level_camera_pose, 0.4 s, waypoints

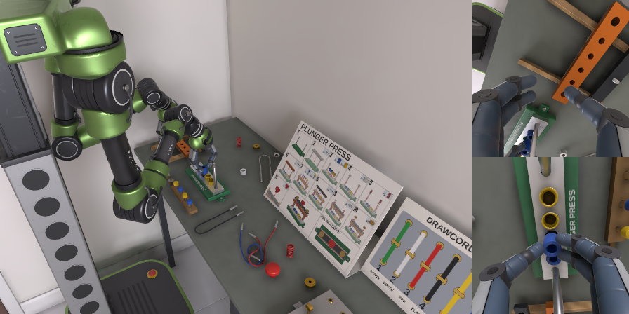R -147 834 1159, 3 100 -6, -87 -1 -50, 14, tips 0 -16 145, 12 15 145, -12 15 146. L -286 793 1315, 0 100 0, 60 0 80, 35, tips 0 27 145, 12 -26 147, -12 -26 147. Base. Camera 1679, -2 57 82, 100 4 0
R463708540503600494413499450014t500500500i500500500m500500500 L428698579500600500560500580035t500500500i500500500m500500500 B500500500

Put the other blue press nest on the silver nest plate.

R463711540504599490413499450000t500510497i500492497m500492497 L428698579500600500560500580036
